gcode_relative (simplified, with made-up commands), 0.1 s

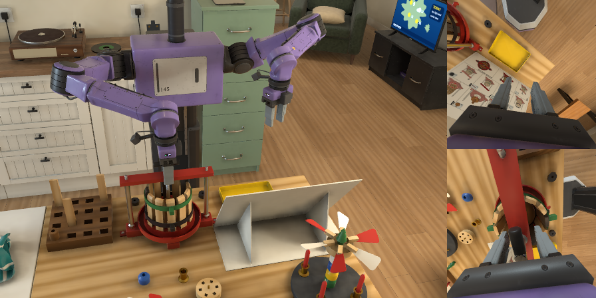R 523 -106 228, 0 0 -100, -100 1 0, 53. L 430 270 332, 0 0 -100, -44 90 0, 42. Base. Camera 1557 -207 1019, -80 22 -56, 24 97 3

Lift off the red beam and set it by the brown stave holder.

T1 G91 G1 X0.0 Y0.0 Z0.0 A0.0 B0.0 C0.0 S13.3
